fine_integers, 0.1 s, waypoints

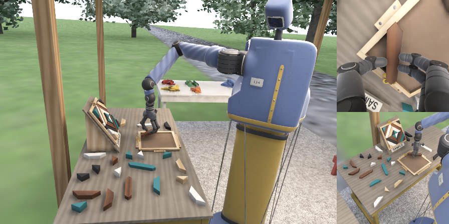R 137 -738 892, 0 1 -100, 14 99 0, 25, tips 0 -25 159, 15 23 160, -15 23 160. Base. Camera 1479 119 1659, -83 -44 -35, -49 87 6
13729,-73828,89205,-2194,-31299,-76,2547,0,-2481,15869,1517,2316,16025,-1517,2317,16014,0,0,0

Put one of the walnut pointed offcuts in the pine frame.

13706,-73667,88739,-2438,-31329,-34,1104,0,-1601,15442,1517,1615,15752,-1517,1615,15740,47,49,3
